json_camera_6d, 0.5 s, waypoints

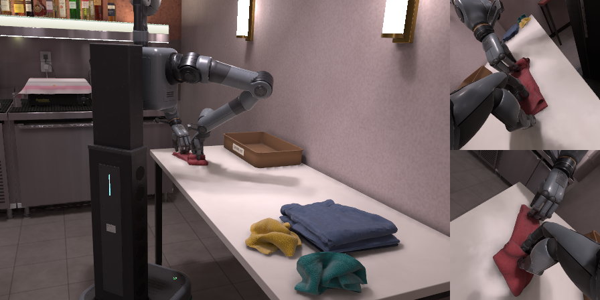R -136 33 1985, 1 99 11, -39 -10 92, 8, tips 17 33 124, 24 58 125, 6 58 125, -13 51 121. L -236 0 2122, 1 98 20, -64 -15 75, 42, tips 17 -18 123, 26 -76 125, 6 -76 125, -15 -76 121. Base. Camera 1367, 4 -97 -25
{"right": {"position": [-0.136, 0.033, 1.985], "rotation": [-0.922, 0.050, -0.384, -0.387, -0.102, 0.917], "gripper": 0.008, "thumb": [0.017, 0.033, 0.124], "index": [0.024, 0.058, 0.125], "middle": [0.006, 0.058, 0.125], "ring": [-0.013, 0.051, 0.121]}, "left": {"position": [-0.236, 0.000, 2.122], "rotation": [-0.769, 0.133, -0.625, -0.639, -0.153, 0.754], "gripper": 0.042, "thumb": [0.017, -0.018, 0.123], "index": [0.026, -0.076, 0.125], "middle": [0.006, -0.076, 0.125], "ring": [-0.015, -0.076, 0.121]}, "base": [0.000, 0.000, 0.000]}

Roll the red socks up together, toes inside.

{"right": {"position": [-0.136, 0.032, 1.985], "rotation": [-0.922, 0.050, -0.383, -0.387, -0.102, 0.917], "gripper": 0.006, "thumb": [0.017, 0.035, 0.124], "index": [0.025, 0.056, 0.124], "middle": [0.006, 0.057, 0.125], "ring": [-0.013, 0.051, 0.121]}, "left": {"position": [-0.236, 0.004, 2.123], "rotation": [-0.767, 0.137, -0.627, -0.641, -0.156, 0.751], "gripper": 0.042, "thumb": [0.017, -0.017, 0.124], "index": [0.026, -0.076, 0.125], "middle": [0.006, -0.077, 0.124], "ring": [-0.015, -0.076, 0.121]}, "base": [0.000, 0.000, 0.001]}
